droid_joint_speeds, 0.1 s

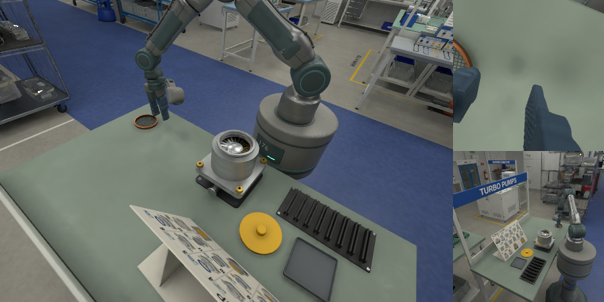R joints 47 48 92 6 50 -64, 425 -399 85, -5 18 -98, -20 96 19, 52. Torso joints 241. Base. Camera 783 330 647, -53 -49 -69, -74 67 10

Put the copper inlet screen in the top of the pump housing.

[0.10, 0.44, -0.81, -0.10, 0.26, -0.12, 0.40, 0.000, 0.000, 0.000, 0.00]
